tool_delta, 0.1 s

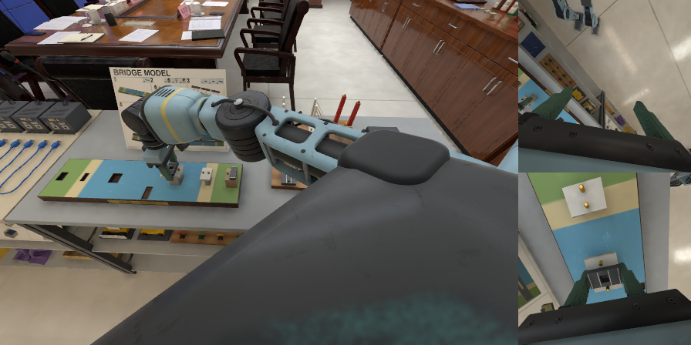R -285 507 419, 0 100 -1, -5 -1 -100, 50. L -418 206 -33, 0 100 0, -79 0 -62, 110. Base. Head -38 51. Camera 1388, 0 78 63, 100 0 0

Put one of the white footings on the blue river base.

R499500504500500500490 L500500500 B500500500
